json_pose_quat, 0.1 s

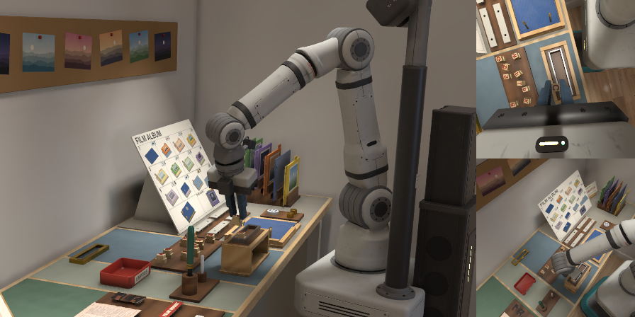R 293 257 136, 2 -36 -93, -100 -3 -1, 17. Camera -505 1648 581, 49 -85 -19, -86 -51 4
{"arm": {"position": [0.293, 0.257, 0.136], "rotation": [0.126, 0.705, -0.684, 0.136], "gripper": 0.017}}

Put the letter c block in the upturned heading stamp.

{"arm": {"position": [0.279, 0.254, 0.129], "rotation": [0.139, 0.751, -0.622, 0.175], "gripper": 0.008}}
